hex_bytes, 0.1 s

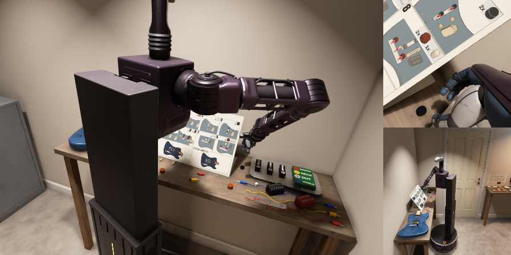R 300 538 878, 0 100 -1, -1 1 100, 29, tips 12 19 104, 20 60 105, 5 60 105, -8 33 55, -18 33 50. Base. Camera 657, 3 44 90, 100 -7 0

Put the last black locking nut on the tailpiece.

7F081B7FE800800800A42800800800800800800800800800800800800800800800800800800
